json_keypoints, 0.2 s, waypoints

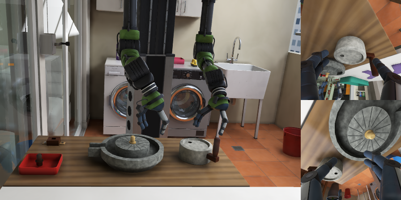R 493 -252 146, -14 13 -98, -84 -54 5, 64, tips 0 -42 146, 12 39 147, -12 40 147. L 485 16 118, 19 -47 -86, 93 37 0, 106, tips 0 63 146, 12 -61 147, -12 -61 146. Base. Camera 1428 -696 545, -88 40 -27, 40 92 6
{"right": {"points": [510.8, -267.5, 263.5, 528.9, -228.8, 143.7, 458.1, -274.2, 147.9], "thumb": [0.0, -41.7, 145.8], "index": [11.5, 39.4, 146.9], "middle": [-11.5, 39.9, 147.2]}, "left": {"points": [463.0, 72.1, 221.9, 544.1, 39.5, 118.2, 426.8, -7.7, 118.4], "thumb": [0.0, 62.5, 145.6], "index": [11.5, -61.0, 146.5], "middle": [-11.5, -61.0, 146.4]}, "base": [0.0, 0.0, 0.000]}

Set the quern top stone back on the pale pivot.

{"right": {"points": [541.9, -231.4, 248.0, 572.5, -166.6, 133.1, 462.2, -226.3, 138.6], "thumb": [0.0, -62.5, 145.7], "index": [11.5, 61.3, 146.8], "middle": [-11.5, 61.7, 147.1]}, "left": {"points": [463.2, 71.9, 221.9, 544.5, 39.3, 118.2, 426.8, -8.0, 118.4], "thumb": [0.0, 61.8, 145.7], "index": [11.5, -60.4, 145.7], "middle": [-11.5, -61.1, 146.9]}, "base": [0.7, 0.2, 0.001]}
